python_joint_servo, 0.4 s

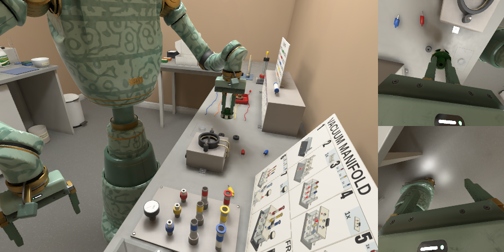R joints 26 58 -51 89 82 -81 48, 375 -407 837, 0 0 -100, 0 -100 0, 110. L joints 26 30 -29 106 95 -142 30, 408 244 949, 0 1 -100, -88 -48 0, 21. Torso joints 445. Base. Camera 831 -400 1282, -62 62 -48, 70 71 2
right.servo_j([0.456, 1.020, -0.892, 1.558, 1.436, -1.413, 0.844])
right.gripper.move(0.110)
left.servo_j([0.453, 0.531, -0.502, 1.859, 1.655, -2.485, 0.517])
left.gripper.move(0.021)
torso.move(0.445)
base.move(0.000, 0.000, 0.000)

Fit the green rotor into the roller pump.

right.servo_j([0.456, 1.022, -0.892, 1.560, 1.437, -1.413, 0.844])
left.servo_j([0.637, 0.311, -0.726, 1.692, 1.597, -2.470, 0.669])
left.gripper.move(0.012)
